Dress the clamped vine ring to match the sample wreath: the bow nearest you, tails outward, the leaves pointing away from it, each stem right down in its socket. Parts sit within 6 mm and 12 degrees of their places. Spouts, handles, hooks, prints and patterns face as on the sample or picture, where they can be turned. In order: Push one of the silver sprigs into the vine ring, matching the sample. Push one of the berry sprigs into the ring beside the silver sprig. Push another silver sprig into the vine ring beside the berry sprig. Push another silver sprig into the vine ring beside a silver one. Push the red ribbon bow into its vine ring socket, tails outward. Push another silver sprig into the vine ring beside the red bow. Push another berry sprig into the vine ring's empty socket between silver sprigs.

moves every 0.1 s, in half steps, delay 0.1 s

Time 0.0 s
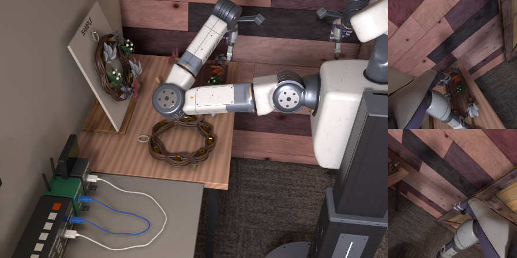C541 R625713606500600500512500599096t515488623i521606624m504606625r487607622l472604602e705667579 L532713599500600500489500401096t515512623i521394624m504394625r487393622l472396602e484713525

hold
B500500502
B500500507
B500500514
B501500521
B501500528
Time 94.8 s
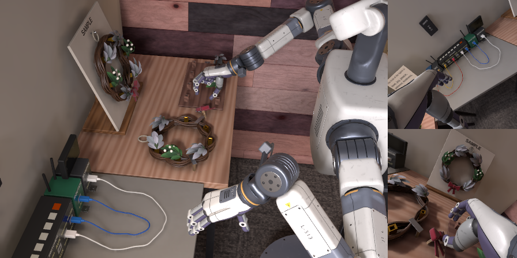C541 R511762602469594484406472520040t515519624i524574625m506575625r491540566l479539559e617698645 L516713414500600500599500488096t515512623i521394624m504394625r487393622l472396602e590713366

R484496513489470481500
R486498512489470481500
R484500513486468482500
R484504513485466480500
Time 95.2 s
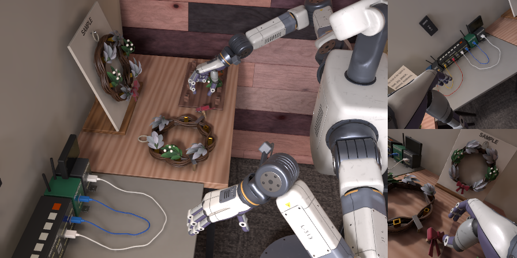C541 R509761604484595473401485503040t515519624i524574625m506575625r491540566l479539559e616698645 L516713414500600500599500488096t515512623i521394624m504394625r487393622l472396602e590713366

R483508512482464481500
R484512510478460480500
R485518509473458479500
R488522509469456481500
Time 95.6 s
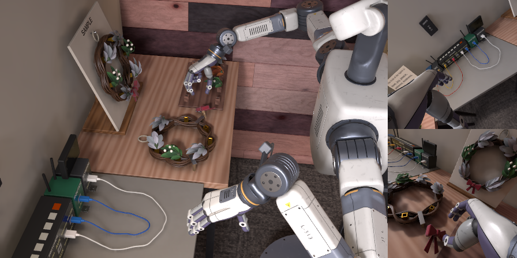C541 R507763606505591460402496480040t515519624i524574625m506575625r491540566l479539559e609704645 L516713414500600500599500488096t515512623i521394624m504394625r487393622l472396602e590713366

R491526505470460484500e428544484
R493528502474468487500e435542482
R496526502481478492500e451532484
R500520500
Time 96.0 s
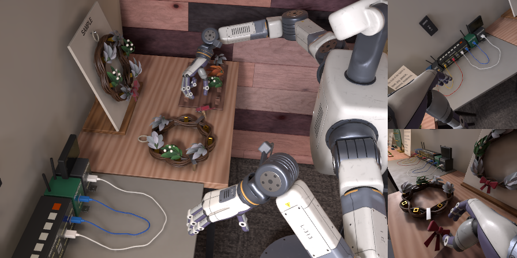C541 R506767607524582448409500458040t515519624i524574625m506575625r491540566l479539559e596712642 L516713414500600500599500488096t515512623i521394624m504394625r487393622l472396602e590713366

hold
hold
R500500500
hold
hold
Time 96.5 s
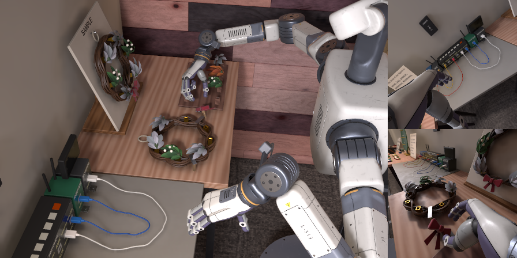C541 R506769607527580446410500455040t515519624i524574625m506575625r491540566l479539559e593715641 L516713414500600500599500488096t515512623i521394624m504394625r487393622l472396602e590713366

hold
R499500502
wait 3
R509508492496496499500t500505500i500496500m500496500
R516518482491496498500
R520528475488494499500i500496500m500496500
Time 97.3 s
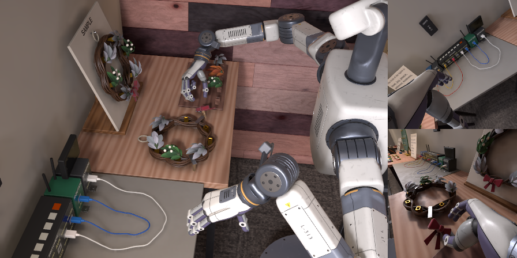C541 R506770606527579445411499454036t515521624i524572625m506573625r491540566l479539559e593715641 L516713414500600500599500488096t515512623i521394624m504394625r487393622l472396602e590713366

R517532475490496500500t500504500i500496500m500496500
R513530477t500504500i500496500m500496500
R511526480t500504500i500496500m500496500
R506516487t500504500i500496500m500496500
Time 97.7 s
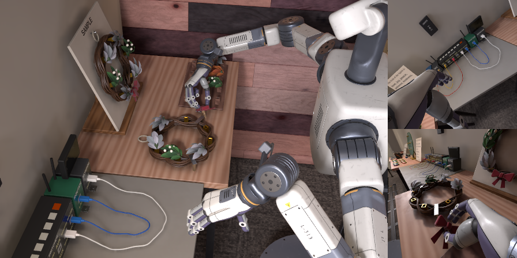C541 R510775601529576441412497453026t515526624i524567625m506568625r491540566l479539559e594718641 L516713414500600500599500488096t515512623i521394624m504394625r487393622l472396602e590713366

Rt500504500i500496500m500496500
Rt500504500i500496500m500496500
Rt500504500i500496500m500496500
Rt500504500i500496500m500496500
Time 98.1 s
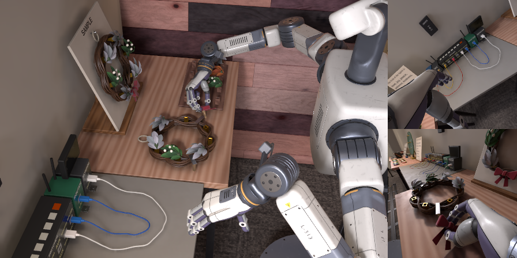C541 R510777600529576442412497453017t515531624i524562625m506563625r491540566l479539559e594719641 L516713414500600500599500488096t515512623i521394624m504394625r487393622l472396602e590713366

Rt500499500i500501500m500496500
Rt500503499i500499500m500499500
Rt501508498i499498499m500498499r499500498l500501499
Rt501513496i499495498m500497498r500500497l501500497
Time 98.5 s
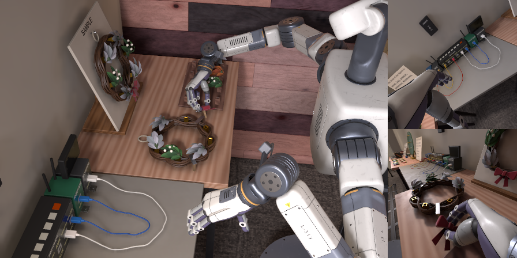C541 R510777600529576442412497453015t515531624i524562625m506561626r491540566l479539559e594718641 L516713414500600500599500488096t515512623i521394624m504394625r487393622l472396602e590713366

Rt500509497i499496499
Rt500509498i500495499m500495498r500500497l501501497
R500486500r500500497l501500498
R500462497503502500500l500500498
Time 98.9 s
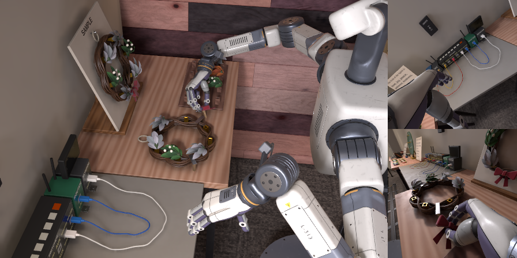C541 R510777600529576442412497453013t515533624i524561625m506561625r490540562l479540556e594719641 L516713414500600500599500488096t515512623i521394624m504394625r487393622l472396602e590713366

R502434481516510500500t501509497r500500497l500500498
R508414451535522497500t501510497l500500498
R515416420548530500500t501511497i499494499m499494498r500500497l500501498
R519436398552534503500t501510497i499494498r500501497l500501498
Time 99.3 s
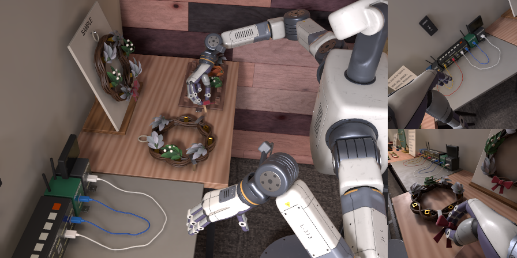C541 R511765595525583450408504460012t515534624i524561625m507561625r491540559l479540553e598712643 L516713414500600500599500488096t515512623i521394624m504394625r487393622l472396602e590713366

R520460388548534504500
R518480384543536506500
R518490384542536508500r499501499l500501499
R517498386543538511500e392536468
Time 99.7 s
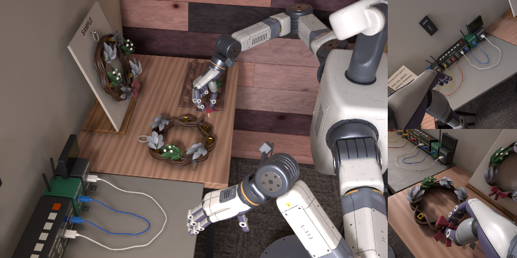C541 R514759576515595474402510483011t515534624i524560625m506560625r491541557l479541552e598707644 L516713414500600500599500488096t515512623i521394624m504394625r487393622l472396602e590713366

R515500387542538515500
R511508402536534516500r500502499
R510516426524524511500
R506520457513514506500
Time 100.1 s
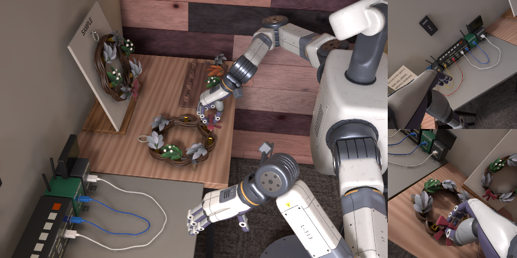C541 R516759557503600496400503507010t515535624i524559625m506559625r490542556l478542551e577715636 L516713413500600500599500488096t515512623i521394624m504394625r487393622l472396602e590713366

R504514482506506502500
hold
hold
hold
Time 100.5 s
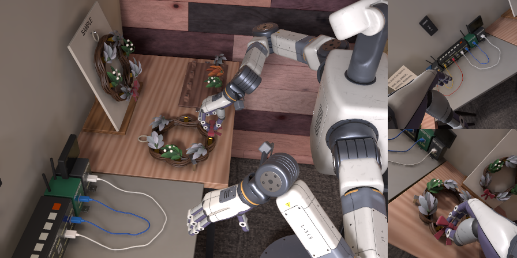C541 R517761553501600500401501511010t515535624i524559625m506559625r490543556l478542551e568720630 L516713414500600500599500488096t515512623i521394624m504394625r487393622l472396602e590713366

R497506500498500503500
R499514502496502505500
R499518502t500508498i499496499
R500520500
R499518502499500502500
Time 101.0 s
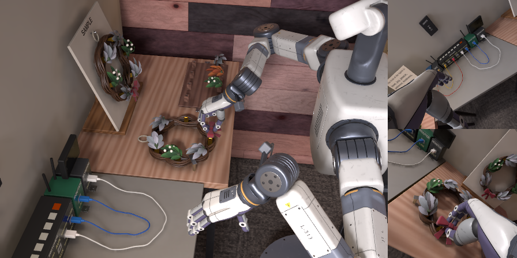C541 R517763553499600498401499512009t515535624i524559625m506559625r490543556l478542551e570721630 L516713414500600500599500488096t515512623i521394624m504394625r487393622l472396602e590713366

R502520501t500507498m500496498
R502520501
R504522501
Rm500497499
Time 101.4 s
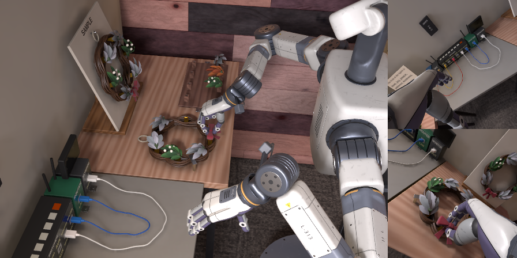C541 R517766553497600498401498512009t515535624i523559625m506559624r490543556l478542551e571722631 L516713413500600500599500488096t515512623i521394624m504394625r487393622l472396602e590713366

R500518503
hold
hold
R500522503t501512496i499496499m500496499
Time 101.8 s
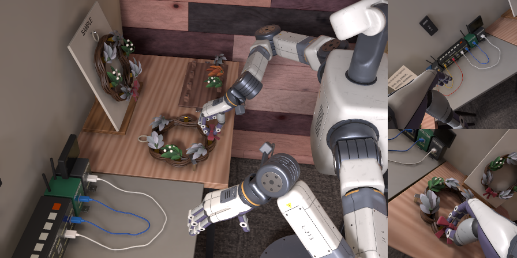C541 R517766553497600498401497512008t515535624i523558624m506558624r490543556l478542551e571722631 L516713413500600500599500488096t515512623i521394624m504394625r487393622l472396602e590713366

R500528503t501515495i499495498m500495498
R502532504t502515495i499494498
R502536504t502515495
R499538504
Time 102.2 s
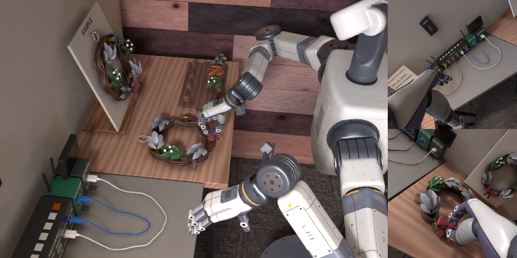C541 R517767553497600498401497512007t514535623i523557624m506557623r490543556l478542551e572723631 L517713413500600500599500488096t515512623i521394624m504394625r487393622l472396602e590713366

R499542504
R498542503
R499542504
R500542503501498496500
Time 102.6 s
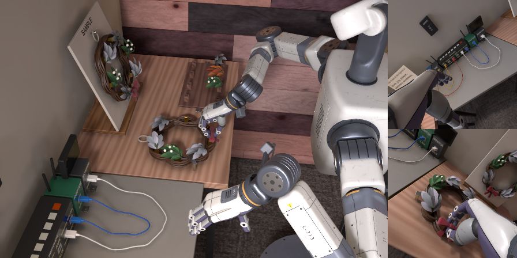C541 R517770553497600498401497512006t514535623i523556624m506557623r490543556l478542551e572724631 L517713413500600500599500488096t515512623i521394624m504394625r487393622l472396602e590713366

R500542503
R500538503
hold
hold
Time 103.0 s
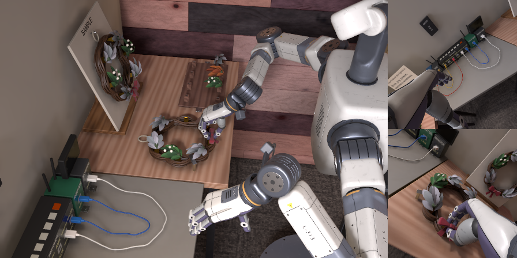C541 R517772553497600498401497511006t514536623i523556624m506557623r490543556l478542551e573725631 L517713413500600500599500488096t515512623i521394624m504394625r487393622l472396602e590713366

hold
R499514502t502507498i500498500m500498500
R500496500t501500500i500500501m500499500e493492499
R500492500t499497500i500502500m500502500e493490499
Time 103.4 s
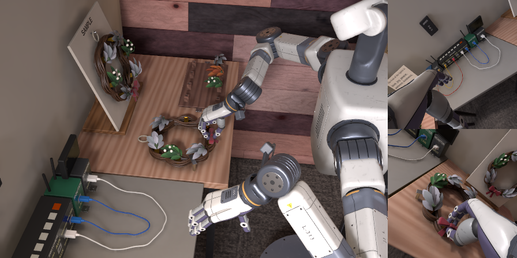C541 R517771553498600498401498511006t514536623i523557624m506558623r490543556l478542551e573725630 L516713413500600500599500488096t515512623i521394624m504394625r487393622l472396602e590713366

R501492498t499495500i500504499m500504499
R501478498t500489500i500511500m500511500r500499502l500499501
R501460498t501476501i500526501m500524502r500497503l501497503
R500452500t501478501m500522502r500499505l500498505
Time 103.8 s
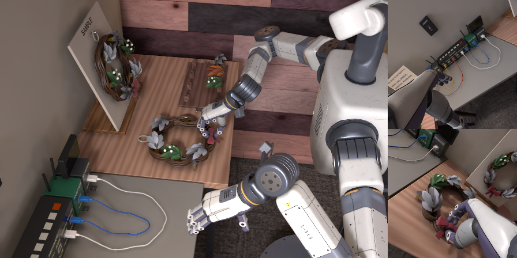C541 R517769553498600498401499511022t514528623i523565624m506565623r490542557l478541551e571723630 L516713414500600500599500488096t515512623i521394624m504394625r487393622l472396602e590713366

R499454502i500515501r500499503
R499468502r500501505l500500502
R500484500i501502500m500502500r500499505l501500502
Rm500501501r500499505
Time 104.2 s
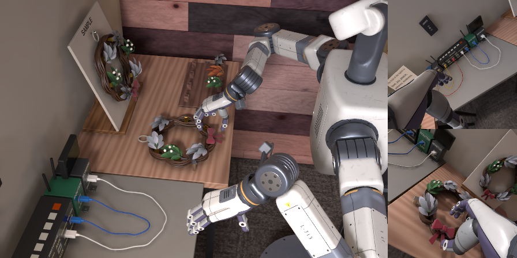C541 R517761553498600498401499511061t514509624i523585626m506584625r490541562l478539556e570720631 L516713414500600500599500488096t515512623i521394624m504394625r487393622l472396602e590713366

hold
Rt501500500l500500502
R504496511500504500500t501497500i500503500m500503500
R512484530500510500500l500500502
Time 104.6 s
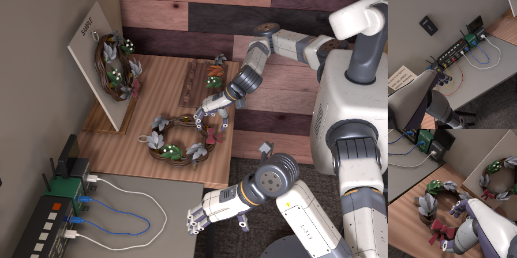C541 R517761553499600498401499511062t515508624i524585625m506585626r490540566l479539558e570720631 L516713414500600500599500488096t515512623i521394624m504394625r487393622l472396602e590713366

R521478560500528500500
R532480589500548500500e552472534
R540490608498564499500e566470539
R542496618498572499500
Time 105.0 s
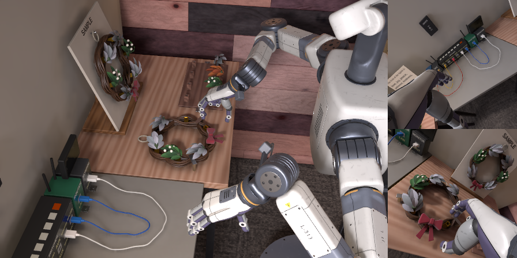C541 R521758565498600498405499532067t515506624i524588625m506588625r490540566l479539559e576717635 L516713414500600500599500488096t515512623i521394624m504394625r487393622l472396602e590713366

R543500620500572497500
R543500620501572498500
R541502622501574498500
R537502621501574498500
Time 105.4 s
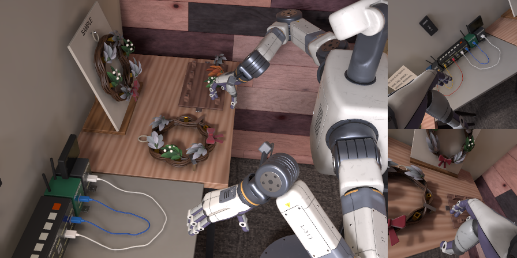C541 R529757587498600498429500571067t515506624i524588625m506588625r490540566l479539559e590711641 L516713414500600500599500488096t515512623i521394624m504394625r487393622l472396602e590713366

R533504623500574497500
R527504624500572497500
R520504626500572497500
R515502626501572498500
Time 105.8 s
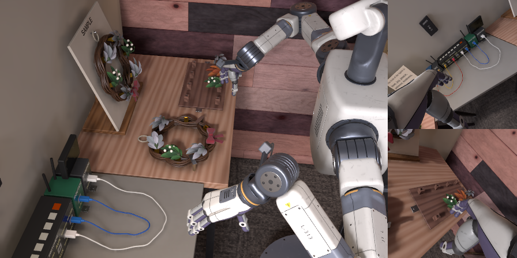C541 R535758610498600498469501595067t515506624i524588625m506588625r490540566l479539559e602706644 L516713414500600500599500488096t515512623i521394624m504394625r487393622l472396602e590713366

R506502627501574498500
R502502626501574498500
R496504627501574498500
R490502625501572498500e483504499
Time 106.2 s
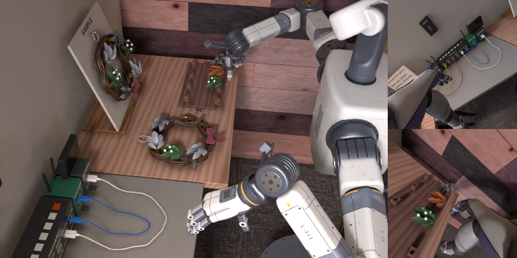C541 R537758634499600499517501599067t515506624i524588625m506588625r490540566l479539559e607703645 L516713414500600500599500488096t515512623i521394624m504394625r487393622l472396602e590713366

R485504626501572498500e467508497
R480502625501572498500
R478504625501572498500
R478506625503572500500
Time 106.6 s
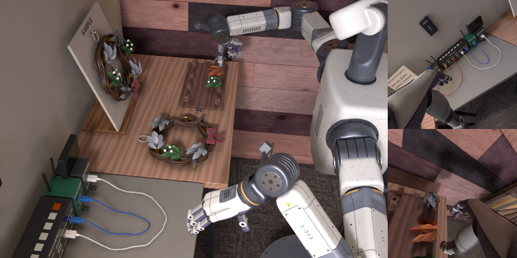C541 R534759657500600499559501581067t515506624i524588625m506588625r490540566l479539559e602704645 L516713414500600500599500488096t515512623i521394624m504394625r487393622l472396602e590713366

R480510622503570500500
R480514612503562500500
R484516594503548500500e414510473
R487522571503530500500
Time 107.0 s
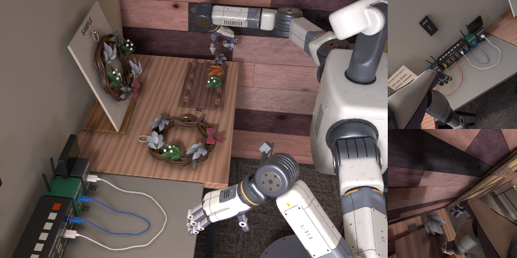C541 R530761679500600499588500548067t515506624i524588625m506588625r490540566l479539559e588709641 L516713414500600500599500488096t515512623i521394624m504394625r487393622l472396602e590713366

R492520545503514500500
R495514522
hold
hold
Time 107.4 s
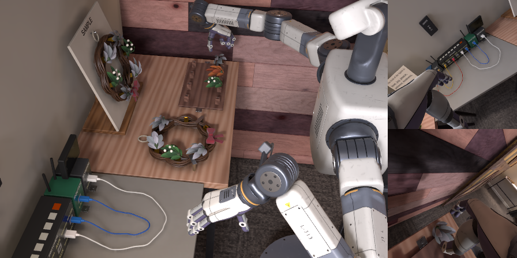C541 R529764687500600500592500539067t515506624i524588625m506588625r490540566l479539559e578710637 L516713414500600500599500488096t515512623i521394624m504394625r487393622l472396602e590713366

hold
R498514499500498503500t500506500i500494500m500495500
R498530499499498504500
R498542499499498504500m500495500
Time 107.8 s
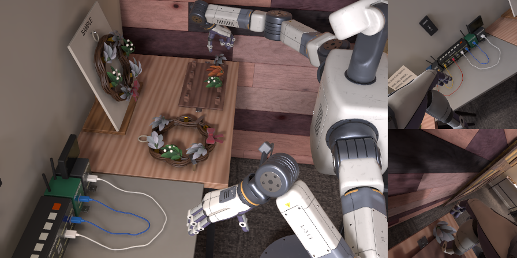C541 R529765687499600500592501540062t515508624i524585625m506586625r490540566l479539559e578710637 L516713414500600500599500488096t515512623i521394624m504394625r487393622l472396602e590713366

R498544499499498504500t500505500
R498540499t499500500
R498532499t499500500
R500520500t500499500
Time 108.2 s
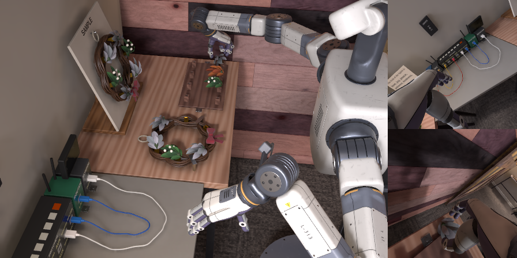C541 R529773687497600500591503541055t515512624i524582625m506582625r490540566l479539559e579713637 L516713414500600500599500488096t515512623i521394624m504394625r487393622l472396602e590713366

hold
hold
hold
Rt500505500i500495500m500495500
hold
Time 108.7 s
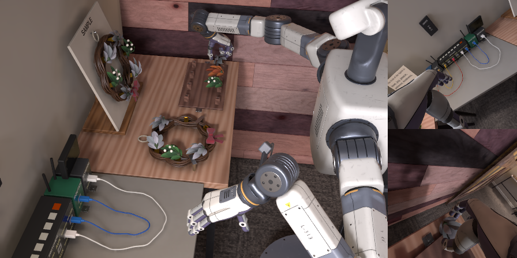C541 R529775687497600500591503541055t515512624i524582625m506582625r490540566l479539559e579714637 L516713414500600500599500488096t515512623i521394624m504394625r487393622l472396602e590713366

Rt500505500i500495500m500495500
Rt500504500i500495500m500495500
Rt500504500i500495500m500495500
Ri500495500m500495500
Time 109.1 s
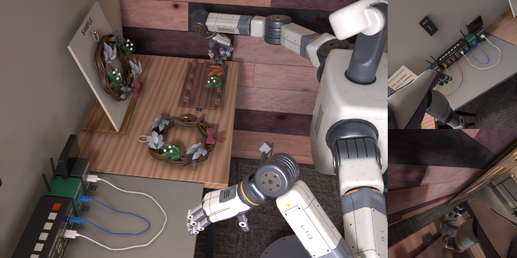C541 R529775687497600500591503541043t515518624i524575625m506575625r490540566l479539559e579714637 L516713414500600500599500488096t515512623i521394624m504394625r487393622l472396602e590713366

Rt500504500i500495500m500495500
Rt500499500i499500500m500495500
Rm500494500
Rt500503499i500498499m500499499
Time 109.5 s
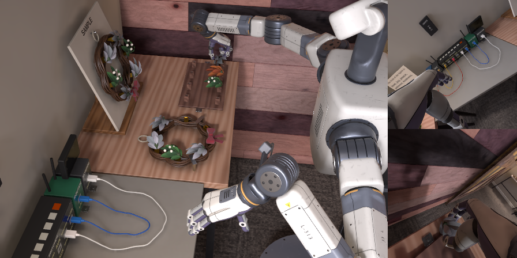C541 R529775687497600500591503541039t515518624i524573625m506570626r490540566l479539559e579714637 L516713414500600500599500488096t515512623i521394624m504394625r487393622l472396602e590713366

Rt500510499i500495500m500499499r500500498l500500499
Rt501515498i500493499m500497498r500500497l501500497
Rt501512498
Rt501511498i499493498m500493498r500500497l501501497
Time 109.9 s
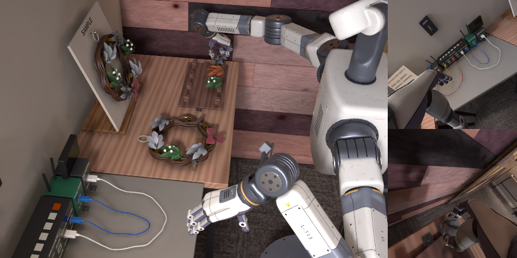C541 R529775687497600500591503541035t515521624i524571625m506570625r490540564l479539558e579714637 L516713414500600500599500488096t515512623i521394624m504394625r487393622l472396602e590713366

Rt501511498i499493499r500500497l501500498
Rl500500498
Rm499495499r500500497l500500498
hold
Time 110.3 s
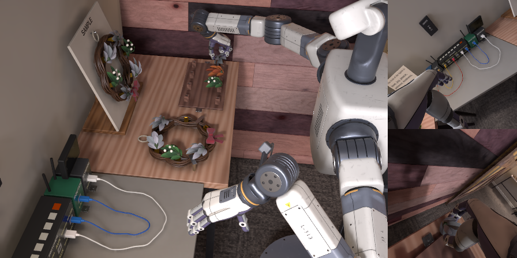C541 R529775687497600500591503541033t515521624i524570625m507568625r490540561l479539555e579714637 L516713414500600500599500488096t515512623i521394624m504394625r487393622l472396602e590713366

Rr500501497l500501498
R498496499500498500500
R492476494497494500500
R483454486493484499500r499501498l500501498
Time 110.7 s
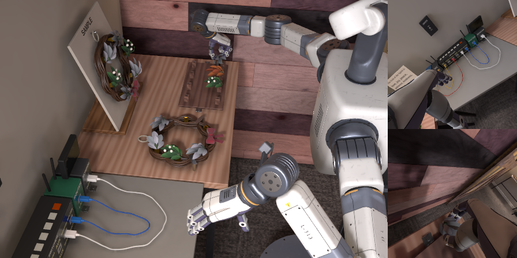C541 R529774687497600500591503542032t515521624i524569625m506568625r491541558l479540553e579714637 L516713414500600500599500488096t515512623i521394624m504394625r487393622l472396602e590713366

R460444471483464502500
R439452454475446503500
R422466444468434508500r500502499
R416478439467432512500
